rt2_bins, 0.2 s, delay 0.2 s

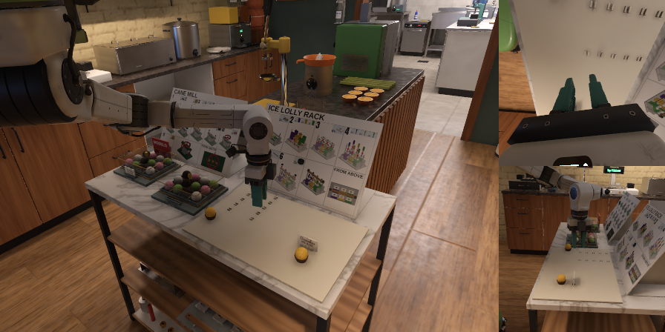R 780 39 924, 0 1 -100, 86 51 0, 29. Base. Camera 279 -555 1450, 55 69 -47, 77 -64 -4

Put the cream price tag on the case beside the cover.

0 135 87 123 129 127 109 177 128 128 128
